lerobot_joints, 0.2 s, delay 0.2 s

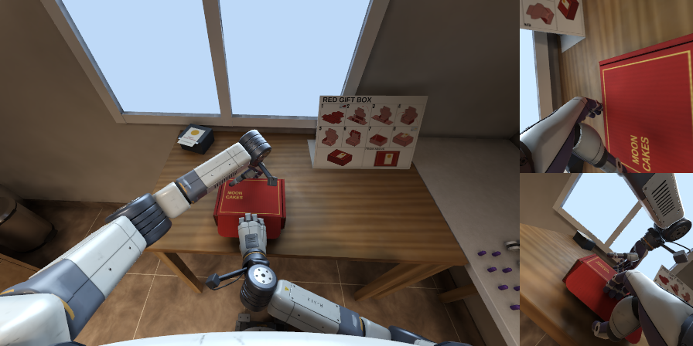R joints 6 14 -66 108 -47 -67 69, 415 43 66, 46 6 -89, 88 12 46, 53, tips 15 12 125, 21 82 125, 4 79 124, -13 82 121, -27 84 109. L joints 51 7 -60 71 25 -86 -7, 606 58 100, -1 59 -80, -64 61 46, 96, tips 15 12 123, 21 -106 124, 4 -106 125, -13 -106 121, -28 -103 103. Torso joints 841. Base. Head 0 50. Camera 126 0 709, 64 0 -76, 0 -100 0
{"right_j1.pos": 5.9, "right_j2.pos": 14.3, "right_j3.pos": -66.0, "right_j4.pos": 108.0, "right_j5.pos": -46.8, "right_j6.pos": -66.8, "right_j7.pos": 69.1, "right_grip.pos": 56, "right_thumb_x.pos": 15.1, "right_thumb_y.pos": 11.9, "right_thumb_z.pos": 124.5, "right_index_x.pos": 21.3, "right_index_y.pos": 81.9, "right_index_z.pos": 125.2, "right_middle_x.pos": 4.2, "right_middle_y.pos": 78.6, "right_middle_z.pos": 124.3, "right_ring_x.pos": -12.6, "right_ring_y.pos": 82.3, "right_ring_z.pos": 121.5, "right_little_x.pos": -27.3, "right_little_y.pos": 84.4, "right_little_z.pos": 108.9, "left_j1.pos": 50.8, "left_j2.pos": 7.5, "left_j3.pos": -60.2, "left_j4.pos": 70.8, "left_j5.pos": 24.8, "left_j6.pos": -85.8, "left_j7.pos": -6.7, "left_grip.pos": 100, "left_thumb_x.pos": 15.4, "left_thumb_y.pos": 12.1, "left_thumb_z.pos": 123.0, "left_index_x.pos": 20.7, "left_index_y.pos": -106.4, "left_index_z.pos": 123.6, "left_middle_x.pos": 3.7, "left_middle_y.pos": -106.4, "left_middle_z.pos": 124.9, "left_ring_x.pos": -12.6, "left_ring_y.pos": -106.5, "left_ring_z.pos": 121.4, "left_little_x.pos": -28.0, "left_little_y.pos": -103.1, "left_little_z.pos": 103.0, "t1.pos": 841.4, "forward.pos": 0.0, "left.pos": 0.0, "turn_left.pos": 0.0, "pan.pos": 0.0, "tilt.pos": 49.9}

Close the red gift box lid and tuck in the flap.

{"right_j1.pos": 5.4, "right_j2.pos": 14.3, "right_j3.pos": -66.7, "right_j4.pos": 106.8, "right_j5.pos": -50.6, "right_j6.pos": -65.4, "right_j7.pos": 71.9, "right_grip.pos": 74, "right_thumb_x.pos": 15.1, "right_thumb_y.pos": 3.9, "right_thumb_z.pos": 124.5, "right_index_x.pos": 21.0, "right_index_y.pos": 90.2, "right_index_z.pos": 125.2, "right_middle_x.pos": 3.0, "right_middle_y.pos": 99.9, "right_middle_z.pos": 125.4, "right_ring_x.pos": -12.8, "right_ring_y.pos": 92.6, "right_ring_z.pos": 121.5, "right_little_x.pos": -27.3, "right_little_y.pos": 92.4, "right_little_z.pos": 107.9, "left_j1.pos": 51.1, "left_j2.pos": 7.5, "left_j3.pos": -60.3, "left_j4.pos": 70.3, "left_j5.pos": 25.2, "left_j6.pos": -85.9, "left_j7.pos": -7.6, "left_grip.pos": 100, "left_thumb_x.pos": 15.3, "left_thumb_y.pos": 12.1, "left_thumb_z.pos": 123.3, "left_index_x.pos": 22.8, "left_index_y.pos": -98.8, "left_index_z.pos": 125.8, "left_middle_x.pos": 3.8, "left_middle_y.pos": -106.1, "left_middle_z.pos": 125.2, "left_ring_x.pos": -12.6, "left_ring_y.pos": -106.6, "left_ring_z.pos": 121.4, "left_little_x.pos": -28.3, "left_little_y.pos": -104.2, "left_little_z.pos": 101.9, "t1.pos": 841.2, "forward.pos": 0.0, "left.pos": -0.1, "turn_left.pos": 0.0, "pan.pos": 0.0, "tilt.pos": 49.9}
